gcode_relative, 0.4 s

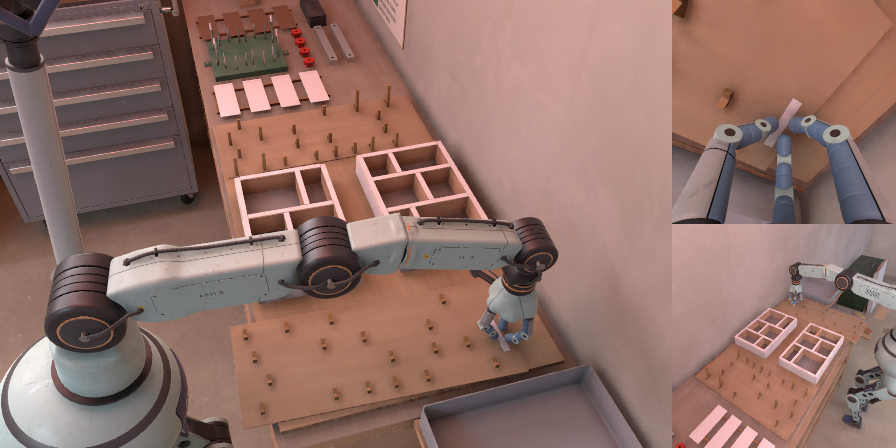R 691 -69 31, 0 0 -100, 100 2 0, 15, tips 0 -16 147, 13 7 147, -13 8 147. Base. Camera 197 -683 1079, 17 67 -72, 97 -25 0

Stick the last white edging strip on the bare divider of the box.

G91 G1 X0.0 Y0.0 Z-0.7 A0.0 B0.0 C0.0 S3.7
M100 (thumb) 0.0 5.0 -0.1
M100 (index) -4.7 -3.3 0.0
M100 (middle) 5.2 -2.8 0.4
